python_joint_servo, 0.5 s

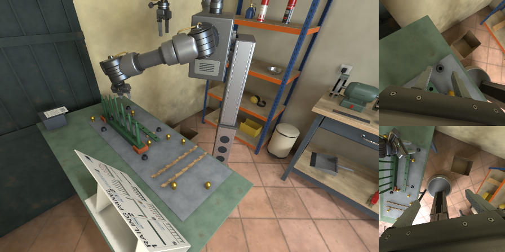R joints 156 17 -125 129 -41 42 -159, 361 -139 506, 0 0 -100, 0 -100 0, 110. L joints 70 14 -91 68 -53 -2 60, 595 26 108, 8 -45 -89, -98 -20 1, 47. Torso joints 906. Base. Camera -37 1026 710, 14 -79 -60, -98 -21 6
right.servo_j([2.728, 0.303, -2.187, 2.258, -0.714, 0.734, -2.779])
right.gripper.move(0.110)
left.servo_j([1.218, 0.249, -1.584, 1.182, -0.929, -0.038, 1.041])
left.gripper.move(0.047)
torso.move(0.906)
base.move(0.000, 0.000, 0.000)

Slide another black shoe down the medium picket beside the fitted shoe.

right.servo_j([2.728, 0.304, -2.187, 2.258, -0.714, 0.734, -2.779])
left.servo_j([1.164, 0.200, -1.603, 1.087, -0.873, -0.056, 1.005])
